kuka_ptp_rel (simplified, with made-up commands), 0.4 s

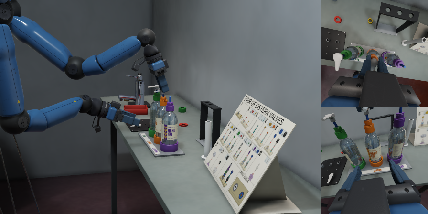R joints -39 2 96 -54 -47 59, 571 17 935, 94 0 -34, 0 -100 1, 85. L joints -21 45 75 -8 -101 19, 697 15 1063, 36 1 -93, 2 -100 0, 22. Torso joints 705. Base. Camera 237 -1655 1383, 25 94 -23, 97 -25 2

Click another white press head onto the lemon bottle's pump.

R: PTP_REL {A1 -0.14, A2 -0.21, A3 0.27, A4 -0.16, A5 -0.09, A6 0.13}
L: PTP_REL {A1 -0.18, A2 -0.42, A3 2.35, A4 -0.23, A5 -0.84, A6 0.01}
L: GRIP(13.5)
